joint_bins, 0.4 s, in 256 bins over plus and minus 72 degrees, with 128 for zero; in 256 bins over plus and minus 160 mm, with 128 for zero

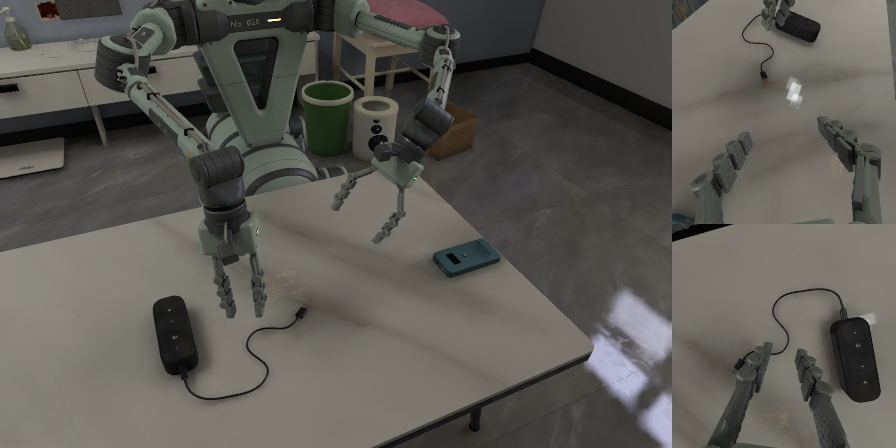R joints 97 22 -113 44 105 -68 46, 787 -236 88, 22 0 -97, -41 -91 -9, 36. L joints 85 30 -89 69 117 -61 -26, 683 23 111, 6 -62 -78, -84 -46 30, 94. Torso joints 67. Camera 1332 -316 688, -71 32 -62, 40 92 2

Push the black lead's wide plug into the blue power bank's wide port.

124 114 129 114 134 119 150 80 130 137 128 115 127 113 81 207 127
